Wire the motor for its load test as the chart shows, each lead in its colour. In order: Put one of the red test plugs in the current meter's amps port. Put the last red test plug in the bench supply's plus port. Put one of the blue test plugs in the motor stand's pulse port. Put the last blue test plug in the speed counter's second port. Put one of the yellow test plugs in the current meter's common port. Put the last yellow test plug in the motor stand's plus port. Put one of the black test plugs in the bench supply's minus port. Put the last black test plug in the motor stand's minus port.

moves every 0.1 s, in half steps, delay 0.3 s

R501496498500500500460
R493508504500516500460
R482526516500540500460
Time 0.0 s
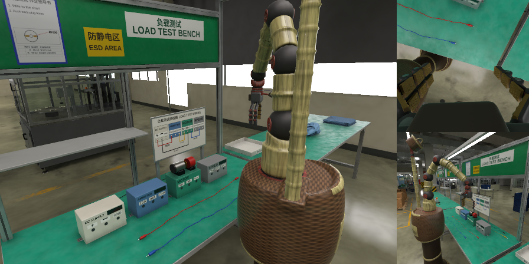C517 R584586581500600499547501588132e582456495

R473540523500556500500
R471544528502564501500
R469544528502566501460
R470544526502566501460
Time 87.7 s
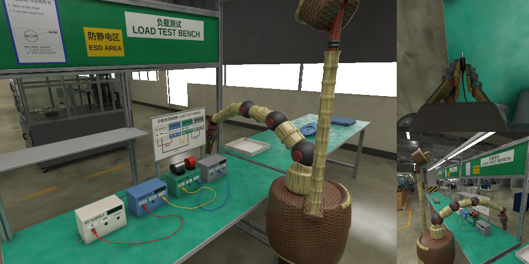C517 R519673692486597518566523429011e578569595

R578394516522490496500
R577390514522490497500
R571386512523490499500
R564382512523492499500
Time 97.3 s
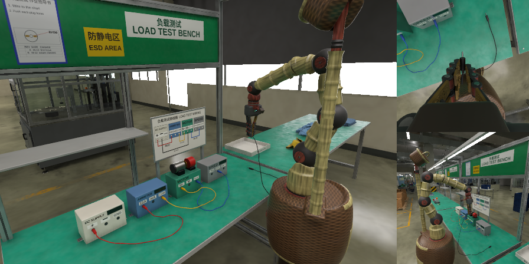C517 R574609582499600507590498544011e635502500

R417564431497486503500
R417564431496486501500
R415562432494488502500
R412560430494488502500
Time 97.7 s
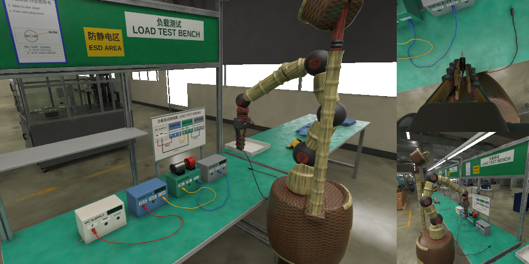C517 R556624568499600504585498552011e628503508

R410556431496486501500
R408550430496486501500
R407546428497490503500
R405542428497492503500
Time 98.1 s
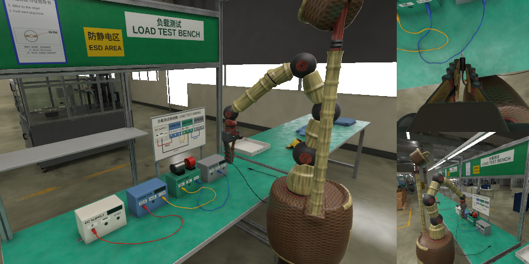C517 R540637555501600502581498559011e618505513

R403538427497494503500
R401534427
R399530428
R397524429497498505500
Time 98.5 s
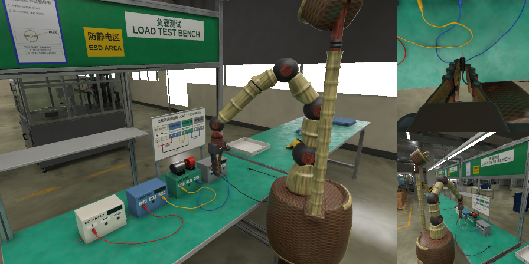C517 R520647539501600501576498565011e600509516

R395520427
R395516427
R395516427499498502500
R395514427
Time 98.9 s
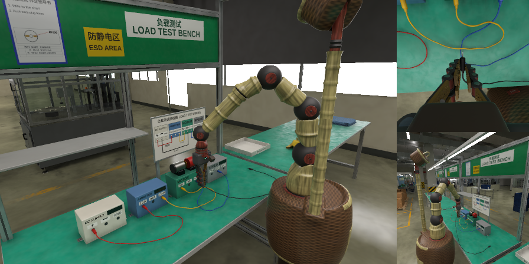C517 R496655521501600500575499566011e577518512

R395514427
R397514429
R406512436
R419508447499498502500
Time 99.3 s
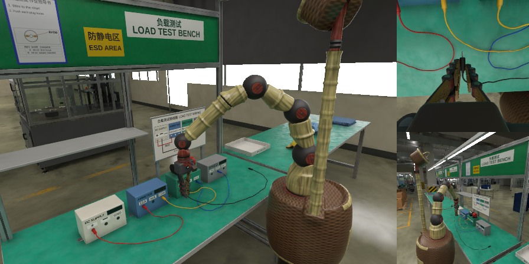C517 R474660505501600501575499567011e560529506

R442504461
R461500476
R482498489
Re482500497
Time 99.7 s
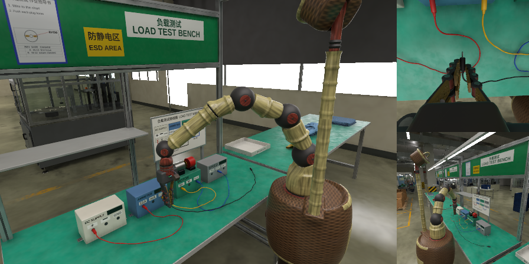C517 R457664493501600500574499567011e548539500

hold
hold
hold
B501503500
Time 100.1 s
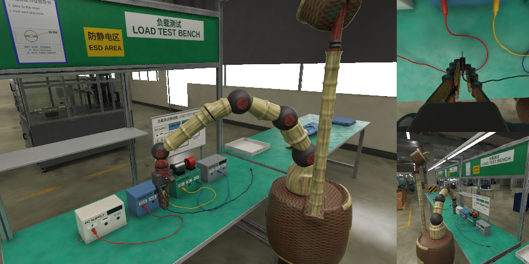C517 R455664492500600500574500567011e546540500

B504512500
B508525500
B512538500
B516548500
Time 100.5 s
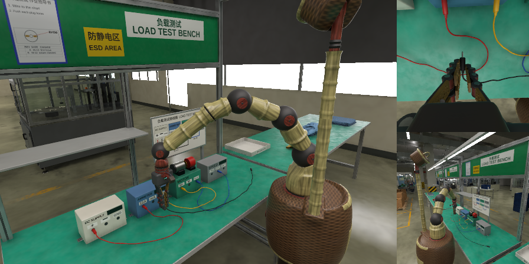C517 R454663491500600500574500567011e545540498

B519555500
B520559500
B520560500
B519557500
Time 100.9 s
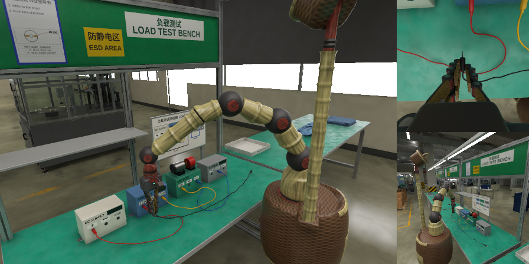C517 R441664478500600500574500567011e535541488

B517552500
B514543500
B510532500
B506519500
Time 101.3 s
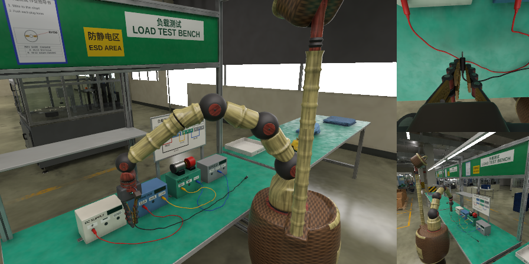C517 R422664460500600500574499567011e516540470

R507492504499500502500
R505494503
hold
hold
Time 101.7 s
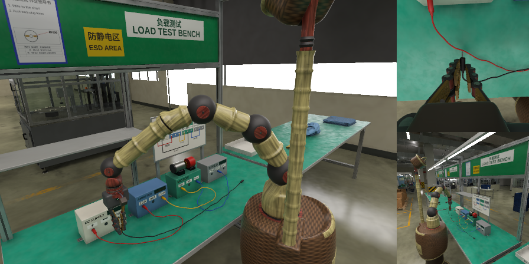C517 R413664452501600500574499567011e506539460

hold
R502498499
hold
hold
